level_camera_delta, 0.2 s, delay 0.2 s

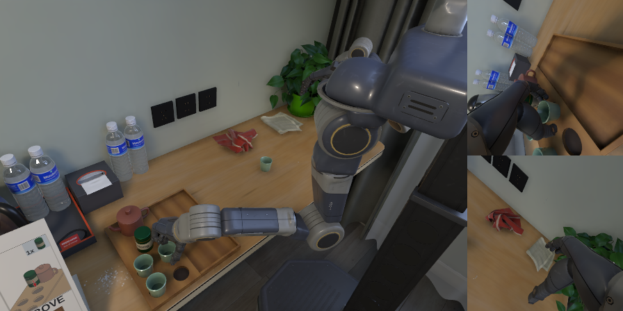R 342 489 1035, 0 100 0, -72 0 69, 96, tips 15 -12 123, 21 106 124, 4 106 125, -13 107 122, -28 104 102. L -146 678 457, -29 94 -18, 52 0 -85, 56, tips 15 -11 124, 24 -81 125, 6 -81 125, -10 -41 58, -22 -41 52. Base. Camera 1472, 3 61 79, 100 -4 0

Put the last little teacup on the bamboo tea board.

R500500500 L500494500500500500507t500503500i500496500m500496500r500500506l501502506 B500500500
